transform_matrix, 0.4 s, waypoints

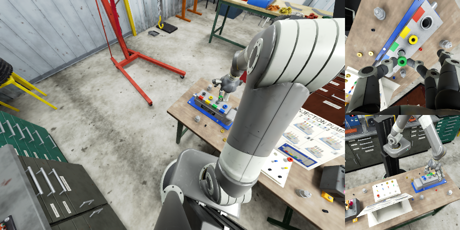R 576 43 202, 5 0 -100, 96 26 5, 21, tips 0 -24 175, 30 96 176, 0 20 177, -30 94 176. Base. Camera 2 180 820, 46 17 -87, 35 -94 0
matrix: -0.261 0.964 0.047 0.576 0.965 0.261 0.003 0.043 -0.009 0.046 -0.999 0.202; gripper: 0.021; thumb: 0.000 -0.024 0.175; index: 0.030 0.096 0.176; middle: 0.000 0.020 0.177; ring: -0.030 0.094 0.176
base: 0.000 0.000 0.000

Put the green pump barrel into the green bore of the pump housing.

matrix: -0.260 0.964 0.054 0.576 0.966 0.260 0.000 0.043 -0.014 0.052 -0.999 0.183; gripper: 0.006; thumb: 0.000 -0.015 0.172; middle: 0.000 0.006 0.172
